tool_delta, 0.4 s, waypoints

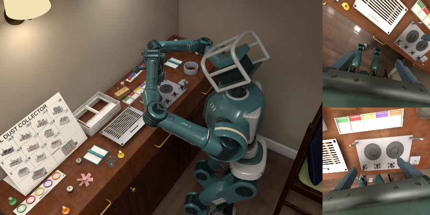R -72 1203 1487, 0 100 -1, 49 1 87, 110. L -66 1073 1223, 0 100 0, 24 0 97, 110. Base. Camera 1359, -2 70 72, 100 4 0

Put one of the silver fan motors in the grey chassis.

R501500501500500500500 L500501500500500500500 B528498398
